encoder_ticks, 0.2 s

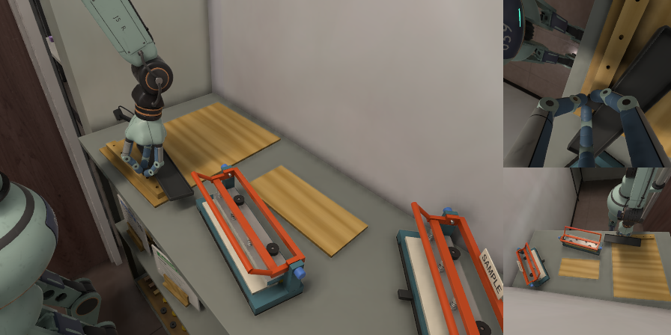R joints 7 25 126 2 37 -2, 315 -40 67, -25 4 -97, 96 -12 -25, 10, tips 0 -8 144, 14 6 146, -14 7 146. Torso joints 304. Base. Camera 97 -720 614, 50 59 -63, 77 -63 3
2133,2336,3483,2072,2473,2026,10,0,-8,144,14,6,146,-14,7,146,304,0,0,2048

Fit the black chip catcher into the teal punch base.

2191,2332,3495,2062,2466,1987,0,0,-7,144,-4,1,137,4,2,136,304,0,0,2048
